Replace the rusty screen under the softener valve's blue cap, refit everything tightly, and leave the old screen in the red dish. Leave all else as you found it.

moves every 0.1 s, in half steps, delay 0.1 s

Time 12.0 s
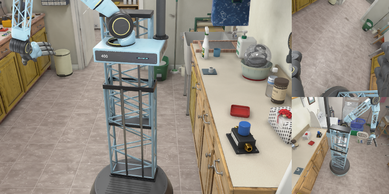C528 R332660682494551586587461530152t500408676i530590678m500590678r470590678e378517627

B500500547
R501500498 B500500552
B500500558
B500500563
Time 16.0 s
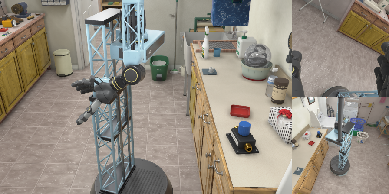C528 R429660534415551507485461591152t500408676i530590678m500590678r470590678e488517570

E641491
E620492
E588494
hold
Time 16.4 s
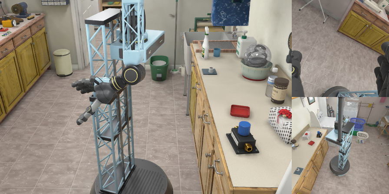C528 R429660534415551507485461591152t500408676i530590678m500590678r470590678e488517570

hold
hold
hold
hold
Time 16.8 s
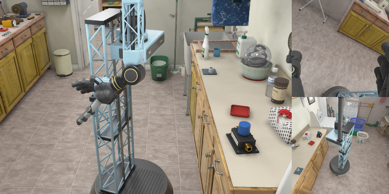C528 R429660534415551507485461591152t500408676i530590678m500590678r470590678e488517570

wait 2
Ri500502499r500502499
Ri500509496r500509496
Ri500517491r500517491
Ri500523488r500523488
Ri500520488r500520488
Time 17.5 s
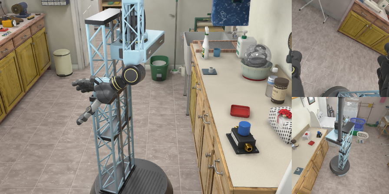C528 R429660534415551507485461591152t500408676i530602673m500590678r470602673e488517570

Ri500516489r500516489
Ri500510491r500510491
hold
hold
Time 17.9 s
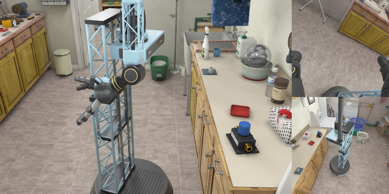C528 R429660534415551507485461591152t500407676i530622660m500590678r470622660e488517570

R525504493495492497500t500503500m500498500
R551508488488484492500t500506500m500494500
R578512482483476487500t500509500m500491500
R590514480481472485500t500510500m500490500
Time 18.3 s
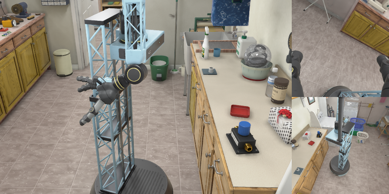C528 R435662532416554499477467591150t500412676i530625657m500585679r470625657e492515572

R598516480480472482500t500510499m500490499
R603516484481472477500t500509499m500490499e520476531
R606514487482474473500t500507500m500490500
R604514491484474471500t500506500m500490500
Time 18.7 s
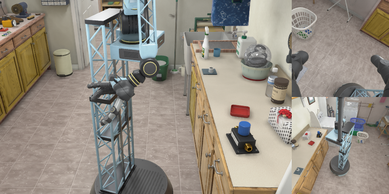C528 R455665527426563475456483588125t500424676i530625657m500572678r470625657e497510578

R606514497486476470500t500506500m500489500
R606512499487478468500t500507500m500488500
R605510504491480467500t500508500m500489500
R604510508495482466500t500508499m500495500e491480524
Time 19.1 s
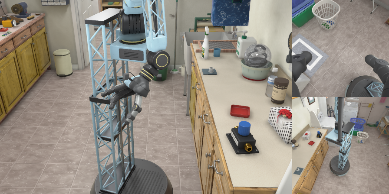C528 R477668526446573458441502581105t500431676i530625657m500559678r470625657e500506584

R604510512498484468500t500509500m500496500e488482521
R605510514500484467500t500509500
R605510516502484467500t500499500i500500501m500495500r500500501
R604510520504486469500t500509500i500496504m500480498r500496504
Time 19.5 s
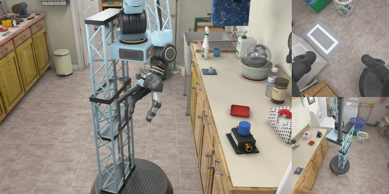C528 R499670529467581452435517574091t500440676i530625657m500554678r470625657e499503588

R602510522506486470500t500500499i500500501m500501500r500500501
R602512522509486472500t500504500
R601512527511488473500t500503500m500509501
R602512529513488475500t500503500m500504500
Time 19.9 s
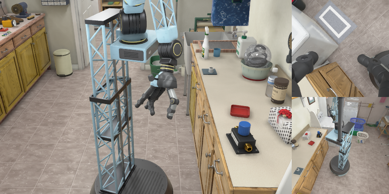C528 R520673533488588454432527569086t500442676i530624658m500551678r470624658e499503588

R602514531516486478500t500502500e502506489
R602514531516486480500
R602516531517488482500
R602518533517488484500
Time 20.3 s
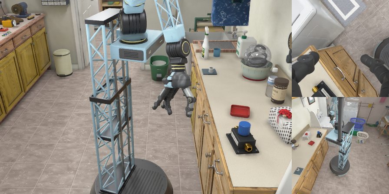C528 R541676540504593463431530566086t500444676i530623658m500553678r470623658e502504587

R600518533518486486500
R598518533518486490500
R590518531517488493500e545520491
R585518530515488495500e512530467
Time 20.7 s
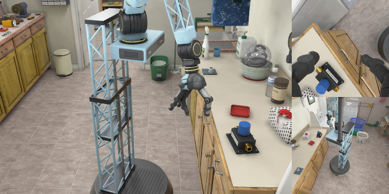C528 R561680547514596475427527563086t500444676i530623658m500553678r470623658e512508586

R580520531514488497500i500502498r500502498e489542445
R585522530514488499500
R595528536516488501500
R602530541515486503500
